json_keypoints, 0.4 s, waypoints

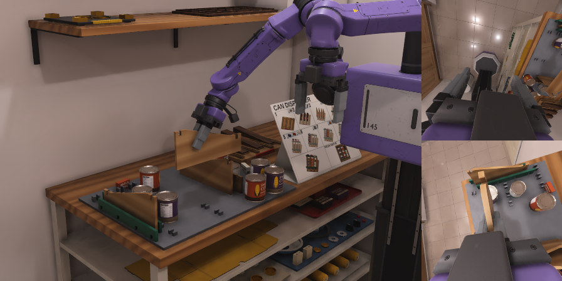R 484 -448 1102, 56 -4 -83, -9 -100 -1, 13. L 489 -17 1288, 0 0 -100, 0 -100 0, 94. Base. Camera 1481 620 1599, -67 -67 -31, -71 70 1
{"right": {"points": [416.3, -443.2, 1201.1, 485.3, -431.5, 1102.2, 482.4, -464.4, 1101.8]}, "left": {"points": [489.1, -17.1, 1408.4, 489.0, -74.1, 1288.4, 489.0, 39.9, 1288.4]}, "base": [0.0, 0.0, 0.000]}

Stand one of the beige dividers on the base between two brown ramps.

{"right": {"points": [326.2, -554.1, 1204.6, 385.7, -564.8, 1100.4, 377.9, -583.6, 1099.9]}, "left": {"points": [489.2, -16.8, 1408.4, 489.2, -73.8, 1288.4, 489.1, 40.2, 1288.4]}}
